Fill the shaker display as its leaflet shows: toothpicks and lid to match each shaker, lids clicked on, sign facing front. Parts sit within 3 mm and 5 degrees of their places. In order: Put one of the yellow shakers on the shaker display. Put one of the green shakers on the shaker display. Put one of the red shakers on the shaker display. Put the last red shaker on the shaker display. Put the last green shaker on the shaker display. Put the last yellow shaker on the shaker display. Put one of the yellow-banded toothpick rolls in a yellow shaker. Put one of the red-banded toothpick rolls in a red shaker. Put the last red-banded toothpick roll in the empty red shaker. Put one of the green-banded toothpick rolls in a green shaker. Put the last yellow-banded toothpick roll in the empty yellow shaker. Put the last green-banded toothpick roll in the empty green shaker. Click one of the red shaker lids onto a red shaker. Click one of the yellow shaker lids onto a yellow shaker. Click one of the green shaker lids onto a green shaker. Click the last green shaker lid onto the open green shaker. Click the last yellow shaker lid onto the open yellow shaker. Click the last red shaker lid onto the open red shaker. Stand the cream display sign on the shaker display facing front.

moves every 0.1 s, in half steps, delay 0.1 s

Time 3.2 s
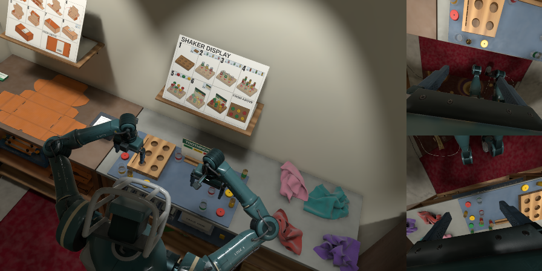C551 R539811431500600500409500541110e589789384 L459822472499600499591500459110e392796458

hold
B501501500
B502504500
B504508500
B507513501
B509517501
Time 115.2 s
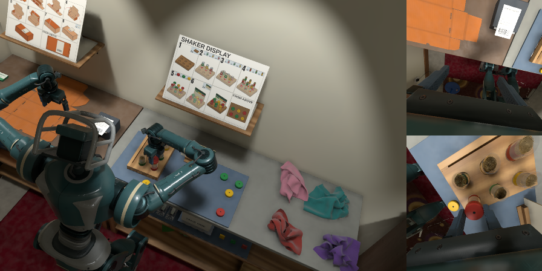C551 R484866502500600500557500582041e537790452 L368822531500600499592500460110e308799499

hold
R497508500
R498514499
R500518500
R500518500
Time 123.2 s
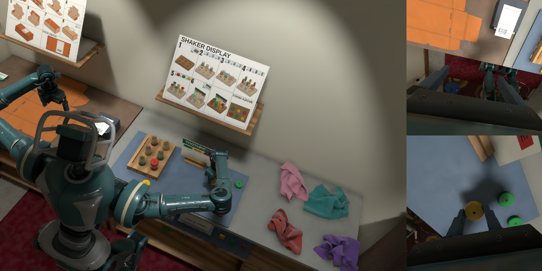C551 R555879487500600500570500572041e552800415 L368822531500600499592500460110e308799499

R404476544500500500500
R404474544
R404474544e481476562
R404474544
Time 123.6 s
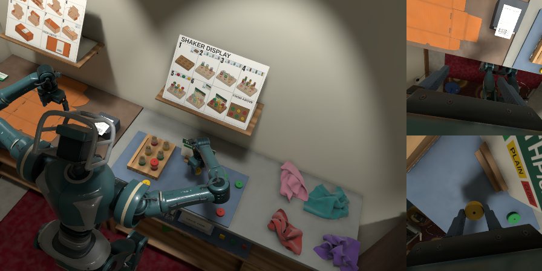C551 R535873497500600500570500571041e550797426 L368822531500600499592500460110e308799499

R404474544
R404474544
R404474544
R404474544e454480574
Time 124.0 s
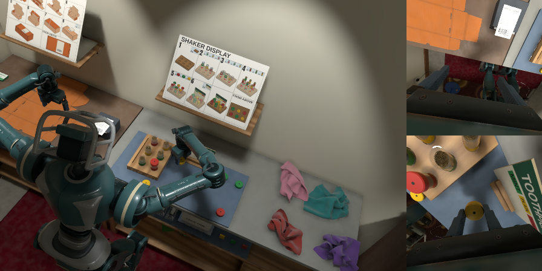C551 R514868506500600500570500571041e545793440 L368822531499600499592500460110e308799499

R404474544e448478571
R404476544500500500500
R405478545
R410486543
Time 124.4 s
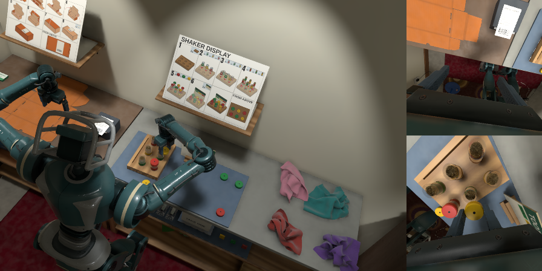C551 R493862516500600500570500571041e534789455 L368822531500600499592500460110e308799499

R424500534
R443514526
R468526515
R485530506
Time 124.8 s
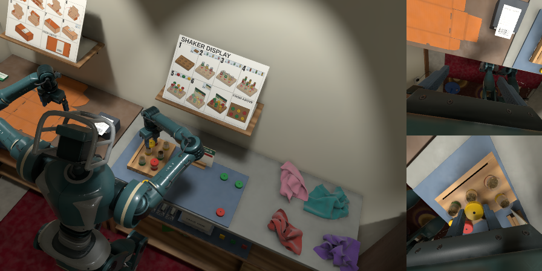C551 R476862523500600500570500571041e523789467 L368822531500600499592500460110e308799499

R496520502
hold
hold
hold
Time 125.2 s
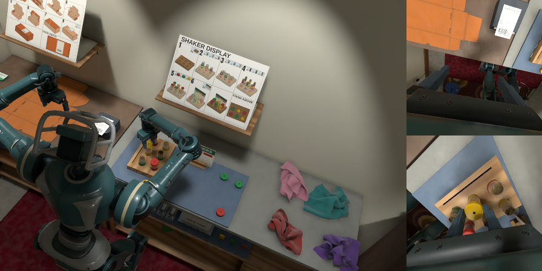C551 R474866524500600500570500571041e522791468 L368822531500600499592500460110e308799499

R500506500
R498514499
R498518499
R500518500
R500518500
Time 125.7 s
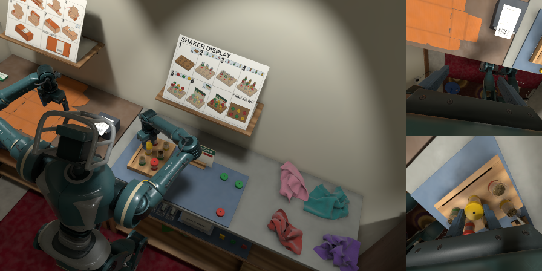C551 R474868524500600500570500571041e522793469 L368822531500600499592500460110e308799499

R500518500
R500516500
R500516500
R501518498
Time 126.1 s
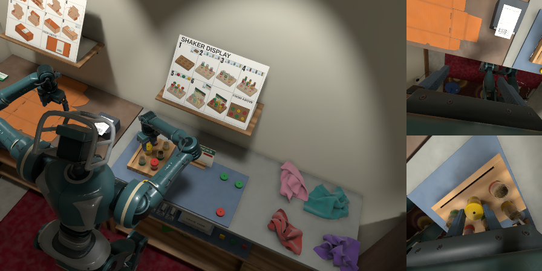C551 R474871524500600500570500571041e521794469 L368822530500600499592500460110e308799499

R501516498
R501504498
R501490498e498488499
R501488498
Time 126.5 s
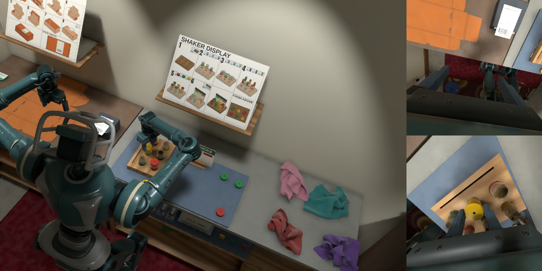C551 R474871524500600501570500571041e521794469 L368822530500600499592500460110e308799499

hold
hold
hold
R500506500
R500512500500500500515
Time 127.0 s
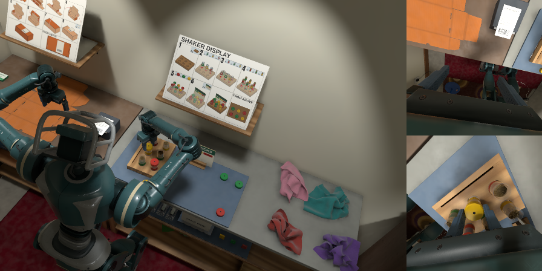C551 R474870524500600500570500571041e521793469 L368822531500600499592500460110e308799499

R500510500500500500511
R500504500
hold
hold
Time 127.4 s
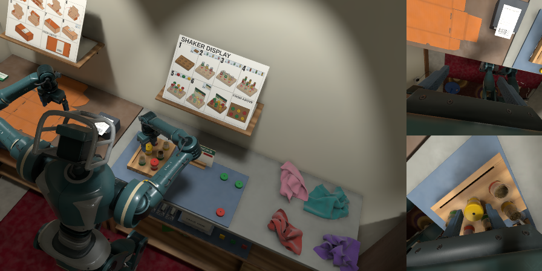C551 R474872524500600500570500571052e521794469 L368822531500600499592500460110e308799499

hold
R500480500
R504460498502502501500
R519454489502506501500
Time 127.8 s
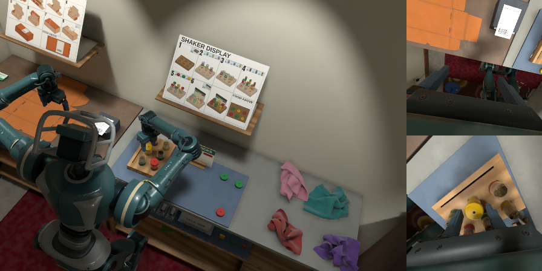C551 R474869524500600500570500571052e521793469 L368822531500600499592500460110e308799499

R538462481503508502500
R559478470503510505500
R575494460503512505500
R586508456505514504500
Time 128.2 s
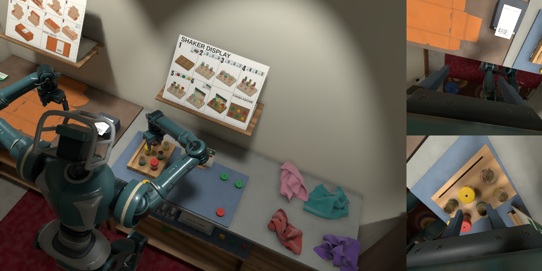C551 R484862519497600503575500567052e529789461 L368822531500600499592500460110e308799499

R590516454505514504506e559506422
R592520455505514504500e554512420
R595522458505514504500e548516418
R597522462505516504500e542520418
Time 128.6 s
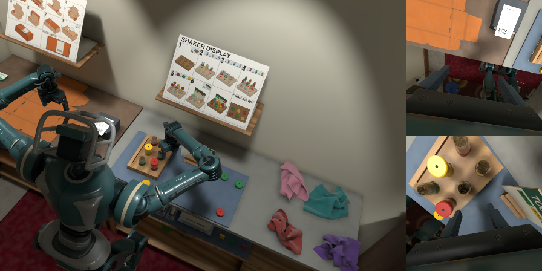C551 R503866510495600507581500558058e542791445 L368822531500600499592500460110e308799499

R597520468506514505500e534520422
R598520473506514505500
R600520480506514502500
R602520484506516502500
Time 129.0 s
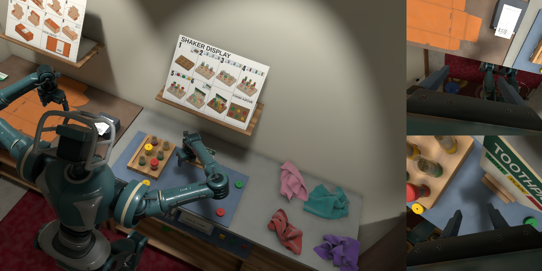C551 R525870503492599513587501549058e550795428 L368822531500600499592500460110e308799499

R604522488506514502500
R605520494506514502500
R604520498506514502500
R604518501508516503500e502510491
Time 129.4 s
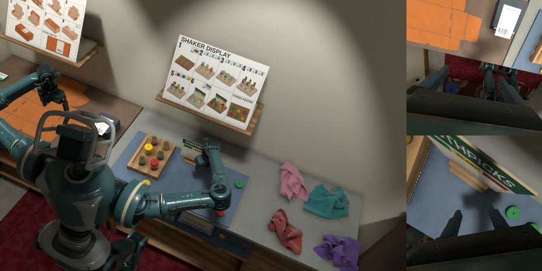C551 R547875501492598518592500540058e552800418 L368822531500600499592500460110e308799499

R602520500508514503500
R591518501507512501500
R577520500506512499500
R556518501
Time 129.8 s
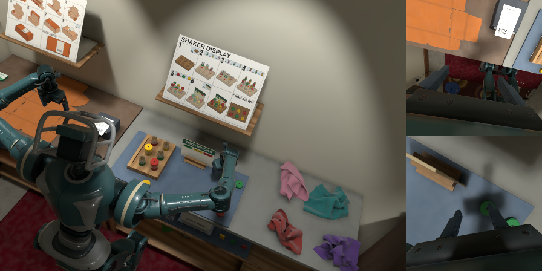C551 R568879501492597523595501530058e552803418 L368822531500600499592500460110e308799499

R536516500503504500500
R517510501
R504504501500502500500
hold
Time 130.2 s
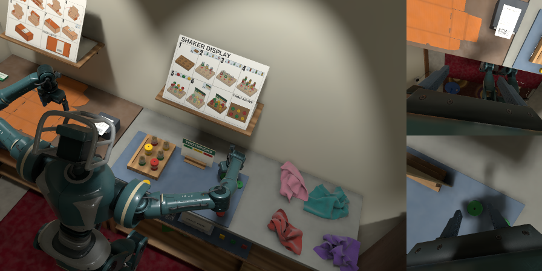C551 R575882501493597525596500527058e552806420 L368822531500600499592500460110e308799499

hold
R500510500
R500524500
R500536500
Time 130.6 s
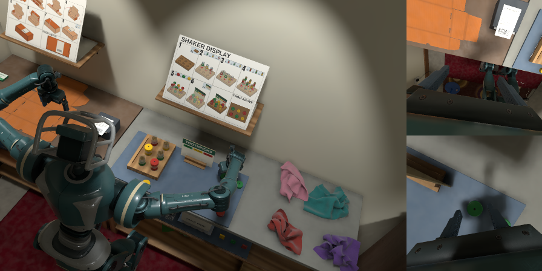C551 R575883501493597525596500527058e552806420 L368822531500600499592500460110e308799499

R500538500
R500526500
R500514500
hold
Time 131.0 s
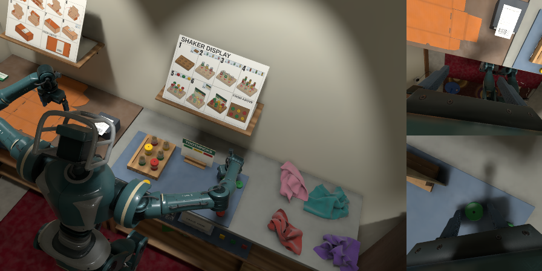C551 R574890501493597525596500527058e552809422 L368822531500600499592500460110e308799499

hold
R500500500500500500472
hold
hold
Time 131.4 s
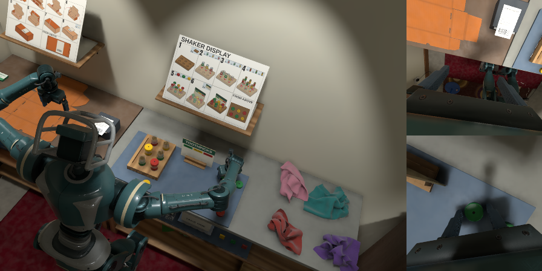C551 R574890501493597525596500527054e552809422 L368822531500600499592500460110e308799499

hold
hold
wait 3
R497486500
R491474498
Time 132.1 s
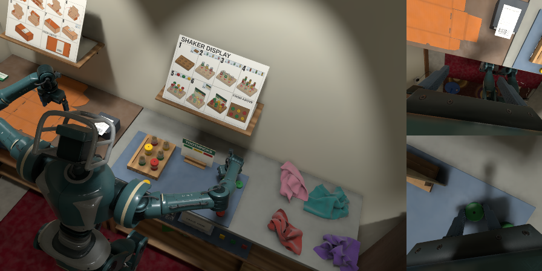C551 R574890501493597525596500527040e552809422 L368822531500600499592500460110e308799499

R476470499
R454474497
R433474498
R417472495e501476476
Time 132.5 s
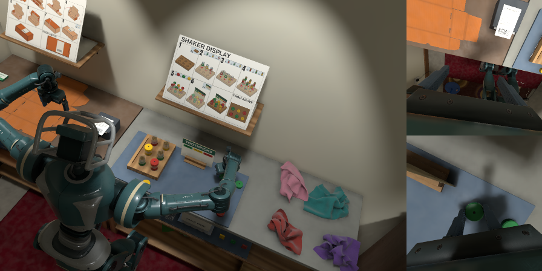C551 R569885501493597525596500527040e552806418 L368822531500600499592500460110e308799499

R405472494
R401474496
R400474497
R401472503
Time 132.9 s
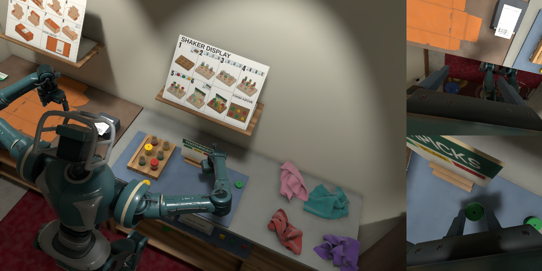C551 R550879500493597525596500527040e553802414 L368822531500600499592500460110e308799499

R401472508
R401472516e493476538
R403472522
R406472528
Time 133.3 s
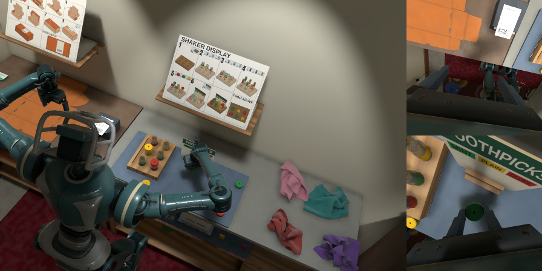C551 R528873501493597525596500527040e552799417 L368822531500600499592500460110e308799499

R409472535500500500500
R410470543
R413472546
R417478544e466476575
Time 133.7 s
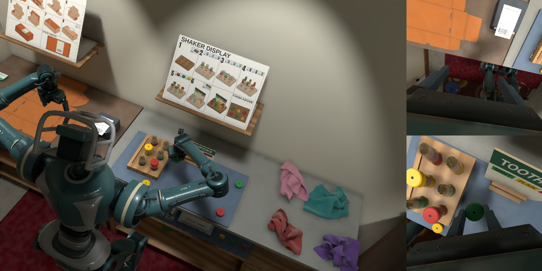C551 R508866509493597525596500527040e548794431 L368822531499600499592500460110e308799499

R428486540
R441494532
R464508520
R481516511
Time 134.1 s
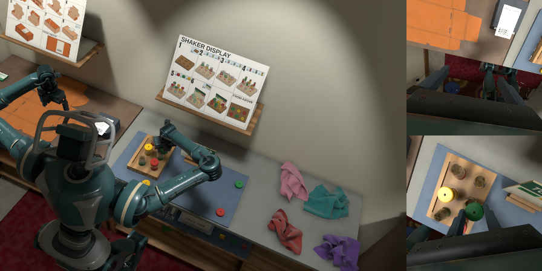C551 R492863517493597525596500527040e541790446 L368822531500600499592500460110e308799499

R492512504
hold
hold
hold
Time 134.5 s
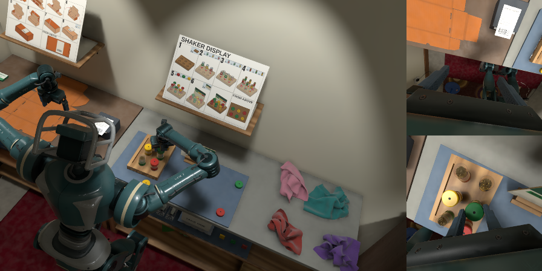C551 R490865518493597525596500527040e540791448 L368822531500600499592500460110e308799499

R502506501
R502512501
R500518500
R500518500
R500518500
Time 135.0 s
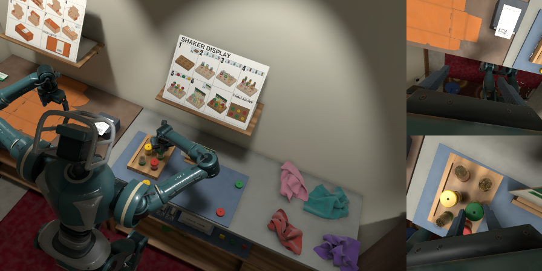C551 R490867518493597525596500527040e540792449 L368822531500600499592500460110e308799499

R500516500
R500516500
R500516500
R500516500
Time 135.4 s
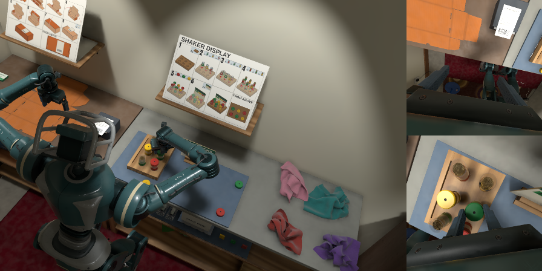C551 R490871519493596525596500527040e540794449 L368822530500600499592500460110e308799499

hold
R501504498
R501492498
R501488498
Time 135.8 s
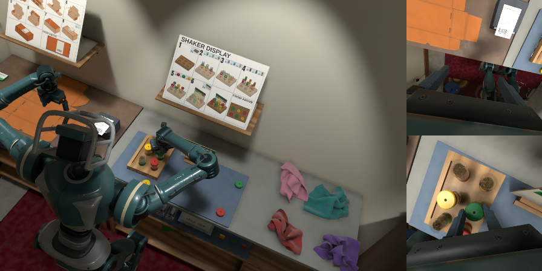C551 R490871519493596526596500527040e540794449 L368822530500600499592500460110e308799499

hold
hold
hold
hold
R500502500
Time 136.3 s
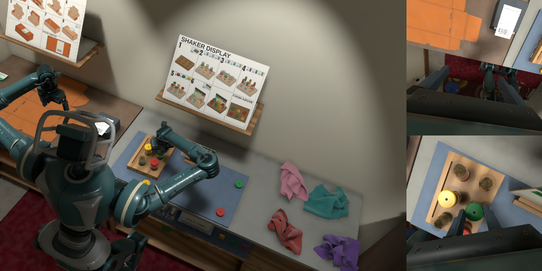C551 R490869518493597525596500527040e540793449 L368822531500600499592500460110e308799499

R499508502
R499512502500500500515
R500508500500500500512
hold
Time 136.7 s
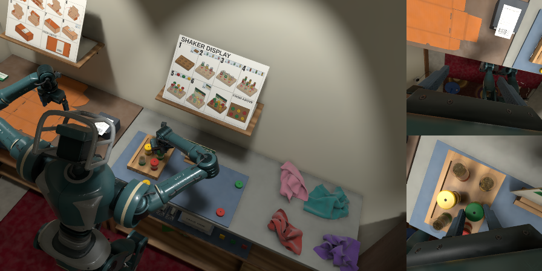C551 R490871519493597525596500527046e540794450 L368822531500600499592500460110e308799499

hold
hold
hold
R501482498e498484496
R507466498500498500500
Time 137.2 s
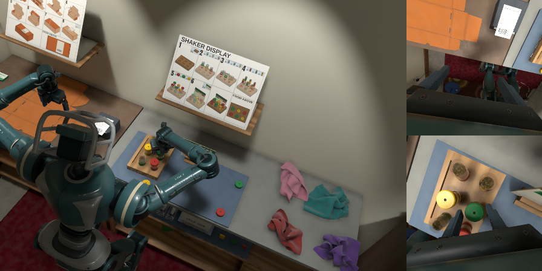C551 R490871518493597525596500527052e540794450 L368822531500600499592500460110e308799499

R525466494500496500500
R546478488500494500500
R569492481500494500500
R587502474500492500500
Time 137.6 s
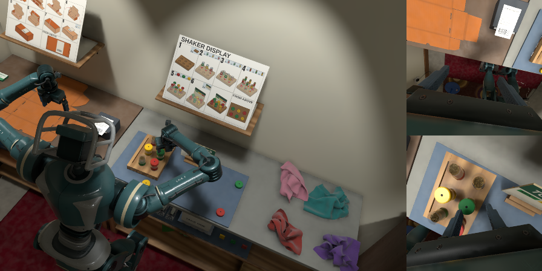C551 R497864517492596525595500530052e542792444 L368822531500600499592500460110e308799499

R598510473500490500500
R601516473500490500506e525518440
R601518473498490499500e520516442
R601518473498490499500e517520447
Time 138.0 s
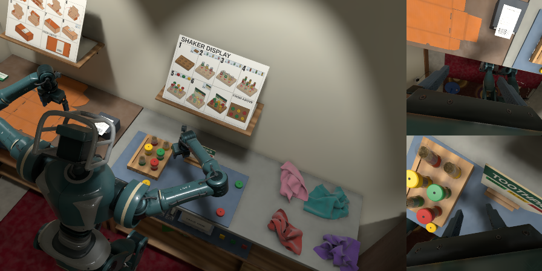C551 R518867511490596524593500537057e549795430 L368821531500600499592500460110e308799499

R601518473500490500500e513518452
R601516473500492500500
R601516473500492500500
R601518473500490500500
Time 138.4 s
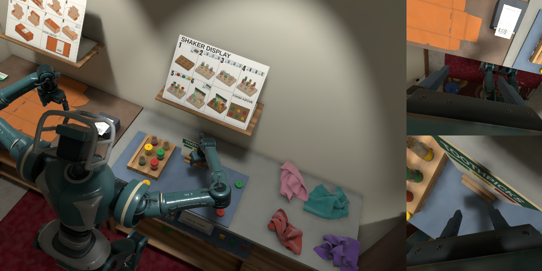C551 R540870505489597523590500543058e552799420 L368822531500600499592500460110e308799499

R601518473500490500500
R601516473501490498500
R601516473501490498500
R601516473500490500500
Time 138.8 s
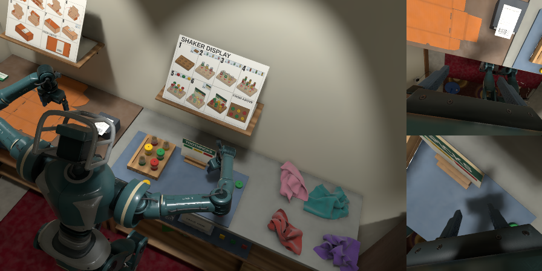C551 R562874499487596523587500549058e553803415 L368822531500600499592500460110e308799499

R600518474500490500500
R597518475501490498500
R588518476501492498500e498512534
R577518480498494499500
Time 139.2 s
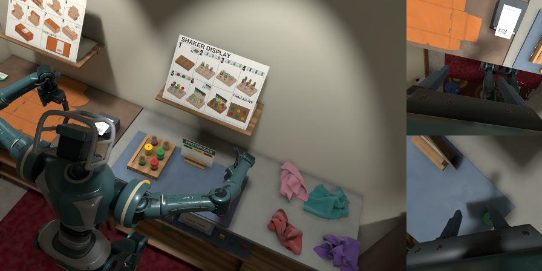C551 R583878493485596522583501555058e552807418 L368822531500600499592500460110e308799499

R554518487500494497500
R535518492
hold
R506502499500500500500
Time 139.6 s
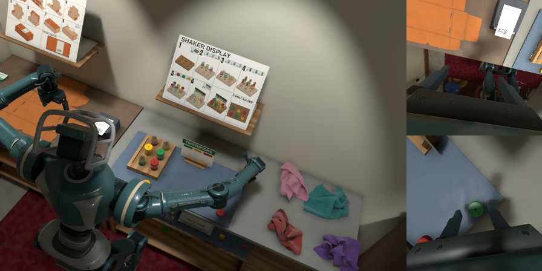C551 R593882490485597521581500558058e551810425 L368822531500600499592500460110e308798499

hold
hold
R500512500
R500526500
